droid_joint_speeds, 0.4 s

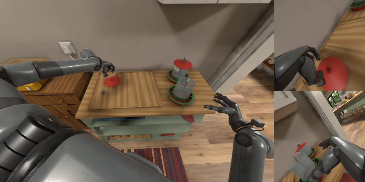R joints -12 13 4 130 45 -45 54, 548 -219 898, 46 85 -26, 88 -48 0, 96, tips 17 -13 122, 29 106 123, 6 107 125, -18 107 121. L joints 12 96 -29 107 73 -37 29, 559 471 841, 0 -1 -100, -100 1 0, 21, tips 17 -20 107, 26 -72 109, 6 -44 75, -13 -40 67. Torso joints 555. Base. Head 25 49. Camera 121 33 1311, 59 27 -76, 42 -91 0

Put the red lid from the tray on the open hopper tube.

[0.00, 0.00, 0.00, 0.00, 0.00, 0.00, 0.00, 0.00, 0.000, 0.000, 0.000, 0.000, 0.000, 0.000, 0.000, 0.000, 0.000, 0.000, 0.000, 0.000, -0.02, -0.07, -0.04, -0.02, -0.10, 0.03, 0.03, 0.78, 0.000, 0.000, 0.000, 0.000, 0.000, 0.000, 0.000, 0.000, 0.000, 0.000, 0.000, 0.000, 0.000, 0.000, 0.000, 0.000, 0.00, 0.00]
